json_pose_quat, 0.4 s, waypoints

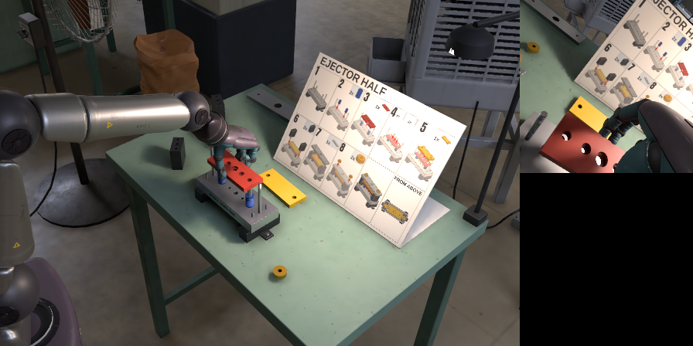R 574 111 134, 1 0 -100, 98 20 1, 48, tips 15 13 124, 23 76 125, 7 76 125, -10 42 56, -22 42 50. Base. Camera 153 -757 918, 37 67 -64, 87 -49 0
{"arm": {"position": [0.574, 0.111, 0.134], "rotation": [0.004, 0.633, 0.774, 0.005], "gripper": 0.048, "thumb": [0.015, 0.013, 0.124], "index": [0.023, 0.076, 0.125], "middle": [0.007, 0.076, 0.125], "ring": [-0.010, 0.042, 0.056], "little": [-0.022, 0.042, 0.050]}, "base": [0.000, 0.000, 0.000]}

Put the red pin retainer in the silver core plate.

{"arm": {"position": [0.575, 0.112, 0.126], "rotation": [0.000, 0.633, 0.774, 0.004], "gripper": 0.033, "thumb": [0.017, 0.046, 0.117], "index": [0.022, 0.060, 0.122], "middle": [0.005, 0.061, 0.121], "ring": [-0.011, 0.043, 0.056]}}
